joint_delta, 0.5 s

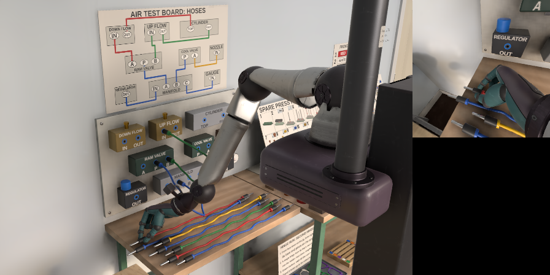R joints 16 99 29 81 -39 -30 23, 553 209 865, -2 62 -78, 100 4 0, 3, tips 15 33 124, 16 58 126, 7 45 63, -10 42 57, -22 41 51. Torso joints 966. Base. Camera -405 790 1604, 71 -61 -35, -66 -75 0

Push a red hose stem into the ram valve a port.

R428504506479583490473497t501508498i501492498m500499500r499501499l500501500 B500500500
